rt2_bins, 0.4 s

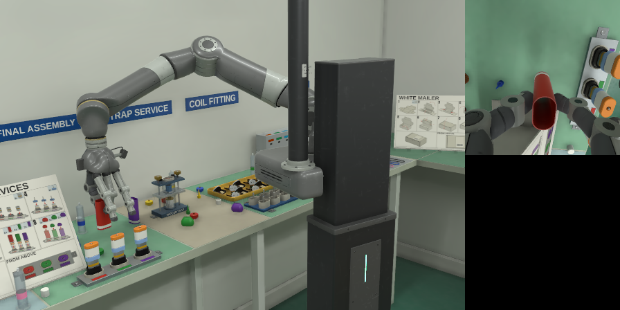R 294 602 948, -1 0 -100, -95 -32 1, 19, tips 0 -21 174, 30 103 173, 0 21 177, -30 102 173. Base. Camera -1099 910 1434, 86 -46 -24, -48 -88 -3

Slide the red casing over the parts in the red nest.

0 70 160 160 128 130 121 248 128 128 128 128 127 128 128 128 128 128 125 130 128 128 128
